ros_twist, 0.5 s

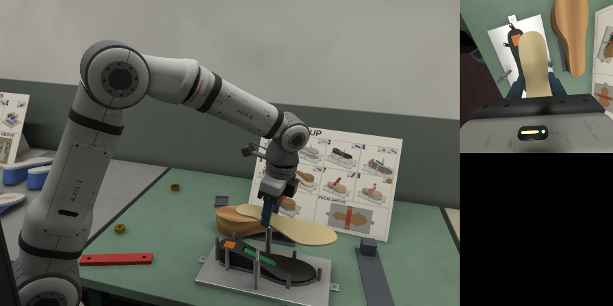R 307 -426 156, 12 11 -99, 89 -45 6, 49. Base. Camera -472 -333 631, 93 1 -38, 2 -100 2

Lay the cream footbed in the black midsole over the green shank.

twist: {linear: {x: -0.028, y: 0.065, z: -0.060}, angular: {x: 0.19, y: 0.03, z: 0.21}}
gripper: {position: 0.045}
cmd_vel: {linear: {x: 0.000, y: 0.000}, angular: {z: 0.000}}
